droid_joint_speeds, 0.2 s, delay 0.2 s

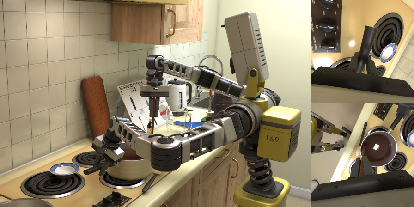R joints 107 -14 -76 58 -75 102 -59, 396 151 263, -8 11 -99, 71 71 2, 9. L joints 67 80 -68 109 -108 71 122, 465 402 93, 41 4 -91, 91 2 42, 23. Torso joints 466. Base. Camera -375 1341 673, 52 -81 -25, -83 -55 4

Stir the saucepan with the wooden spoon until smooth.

[-0.05, 0.03, -0.03, 0.08, -0.05, -0.08, 0.02, 1.00, 0.00, 0.00, 0.00, 0.00, 0.00, 0.00, 0.00, 0.84, 0.000, 0.000, 0.000, 0.00]
